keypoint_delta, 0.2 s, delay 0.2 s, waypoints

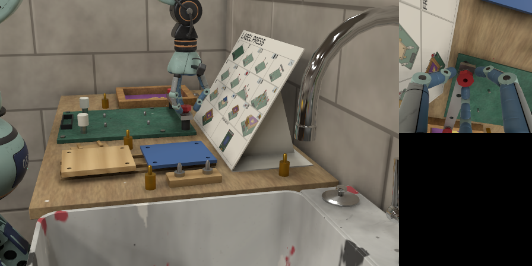R -36 313 1221, 0 100 0, -100 0 4, 40, tips 0 -28 146, 24 14 146, -24 14 146. Base. Camera 391, 0 30 95, 100 -1 0

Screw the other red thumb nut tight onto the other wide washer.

R500499501505501502496501497t500500500i499500500m499500500 B500500500
